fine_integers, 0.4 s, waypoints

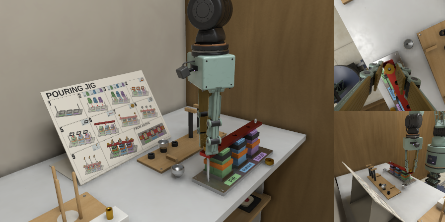R 703 150 135, 0 0 -100, 84 -54 0, 36. Camera 323 697 456, 66 -68 -32, -72 -69 -3
70319,15046,13522,27593,14985,-50,3636

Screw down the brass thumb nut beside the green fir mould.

70334,15012,13556,21217,23141,-31,3637
